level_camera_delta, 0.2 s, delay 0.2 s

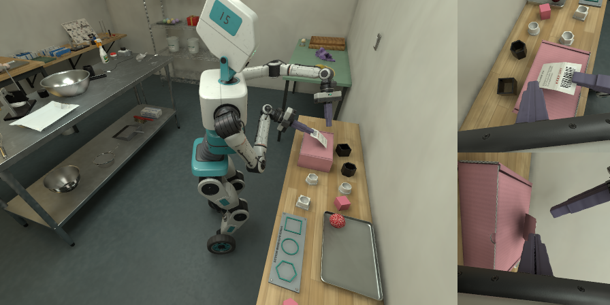R 417 702 978, 89 31 -34, 29 -95 -11, 0. L 514 676 1004, 7 82 -57, -99 0 -13, 0. Base. Camera 852, -2 65 76, 100 3 0

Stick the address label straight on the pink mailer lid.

R500536500500500500501 L486552443 B500500500
